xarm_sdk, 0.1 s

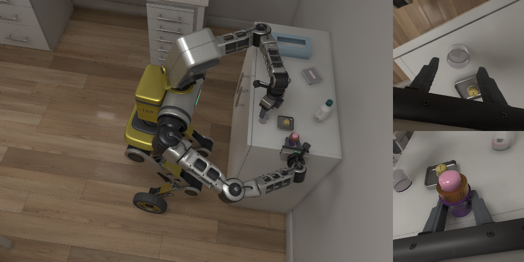R 546 37 16, -7 92 -39, 100 8 0, 38. L 406 122 74, 1 0 -100, 50 86 0, 64. Base. Camera 235 -791 1289, -7 51 -86, 97 25 7
right.set_servo_cartesian([546.5, 37.5, 16.0, -179.7, -67.0, 94.3])
right.set_gripper_position(293)
left.set_servo_cartesian([406.4, 121.9, 74.1, 179.8, 0.4, 149.8])
left.set_gripper_position(494)
base.move(0.0, 0.0, 0.0)

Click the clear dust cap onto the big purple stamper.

right.set_servo_cartesian([546.6, 37.4, 15.9, -179.8, -67.0, 94.3])
right.set_gripper_position(4)
left.set_servo_cartesian([406.3, 121.8, 33.9, 179.9, 0.1, 149.8])
